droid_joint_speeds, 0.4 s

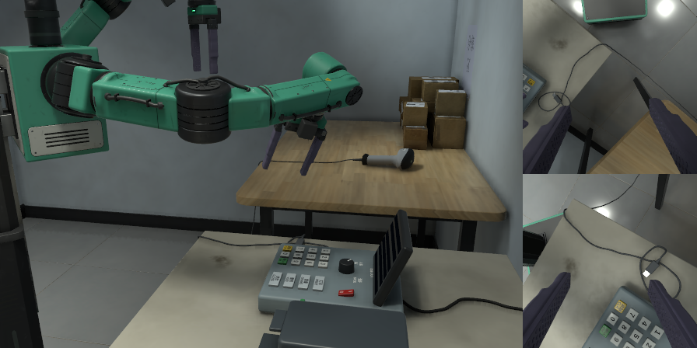R joints 75 61 -69 66 -76 100 -63, 467 -274 215, -13 40 -91, 92 -29 -26, 80. L joints 136 7 -94 83 135 -98 77, 388 -54 422, 0 0 -100, 0 100 0, 80. Torso joints 742. Camera -109 -1101 513, 50 81 -30, 85 -53 -2

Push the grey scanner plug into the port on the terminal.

[0.32, -0.74, -0.66, -0.59, -0.40, -0.08, 1.01, 0.00, 0.00, 0.00, 0.00, 0.01, 0.00, 0.01, 0.01, 0.00, 0.004]
